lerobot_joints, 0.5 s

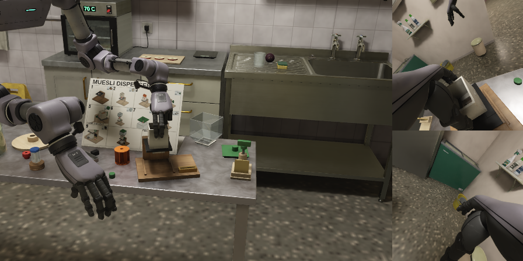R joints 17 -8 85 -8 -66 1, 583 -217 227, 0 0 -100, 100 0 0, 96, tips 15 -12 123, 26 105 124, 5 106 125, -16 106 122, -40 102 103. L joints -13 28 111 50 -66 -41, 381 317 182, 0 1 -100, -69 73 0, 85, tips 15 2 124, 25 -98 125, 5 -99 125, -12 -42 59, -28 -39 54. Torso joints 657. Base. Camera 1203 -779 756, -47 79 -39, 85 52 3
{"right_j1.pos": 17.3, "right_j2.pos": -7.6, "right_j3.pos": 85.3, "right_j4.pos": -7.9, "right_j5.pos": -65.6, "right_j6.pos": 0.7, "right_grip.pos": 100, "right_thumb_x.pos": 15.0, "right_thumb_y.pos": -12.0, "right_thumb_z.pos": 123.1, "right_index_x.pos": 25.9, "right_index_y.pos": 105.4, "right_index_z.pos": 124.4, "right_middle_x.pos": 5.0, "right_middle_y.pos": 106.3, "right_middle_z.pos": 125.3, "right_ring_x.pos": -16.1, "right_ring_y.pos": 106.2, "right_ring_z.pos": 121.7, "right_little_x.pos": -39.7, "right_little_y.pos": 102.0, "right_little_z.pos": 103.2, "left_j1.pos": -13.3, "left_j2.pos": 28.2, "left_j3.pos": 111.4, "left_j4.pos": 50.3, "left_j5.pos": -66.4, "left_j6.pos": -40.6, "left_grip.pos": 89, "left_thumb_x.pos": 15.2, "left_thumb_y.pos": 1.8, "left_thumb_z.pos": 124.2, "left_index_x.pos": 25.2, "left_index_y.pos": -98.3, "left_index_z.pos": 125.3, "left_middle_x.pos": 5.0, "left_middle_y.pos": -98.6, "left_middle_z.pos": 125.1, "left_ring_x.pos": -11.6, "left_ring_y.pos": -41.6, "left_ring_z.pos": 59.4, "left_little_x.pos": -27.5, "left_little_y.pos": -39.4, "left_little_z.pos": 54.0, "t1.pos": 657.3, "forward.pos": 0.0, "left.pos": 0.0, "turn_left.pos": 0.0}

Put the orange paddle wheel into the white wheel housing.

{"right_j1.pos": 17.3, "right_j2.pos": -7.7, "right_j3.pos": 85.2, "right_j4.pos": -7.9, "right_j5.pos": -65.6, "right_j6.pos": 0.7, "right_grip.pos": 100, "right_thumb_x.pos": 15.0, "right_thumb_y.pos": -12.0, "right_thumb_z.pos": 123.1, "right_index_x.pos": 25.9, "right_index_y.pos": 105.4, "right_index_z.pos": 124.4, "right_middle_x.pos": 5.0, "right_middle_y.pos": 106.3, "right_middle_z.pos": 125.3, "right_ring_x.pos": -16.1, "right_ring_y.pos": 106.2, "right_ring_z.pos": 121.8, "right_little_x.pos": -39.7, "right_little_y.pos": 102.0, "right_little_z.pos": 103.2, "left_j1.pos": -13.6, "left_j2.pos": 29.7, "left_j3.pos": 113.7, "left_j4.pos": 50.8, "left_j5.pos": -67.1, "left_j6.pos": -38.4, "left_grip.pos": 93, "left_thumb_x.pos": 15.2, "left_thumb_y.pos": 5.2, "left_thumb_z.pos": 124.1, "left_index_x.pos": 25.6, "left_index_y.pos": -100.5, "left_index_z.pos": 125.3, "left_middle_x.pos": 5.0, "left_middle_y.pos": -99.4, "left_middle_z.pos": 125.1, "left_ring_x.pos": -11.5, "left_ring_y.pos": -40.1, "left_ring_z.pos": 65.8, "left_little_x.pos": -27.3, "left_little_y.pos": -37.7, "left_little_z.pos": 59.2, "t1.pos": 657.4, "forward.pos": 0.0, "left.pos": 0.1, "turn_left.pos": 0.0}
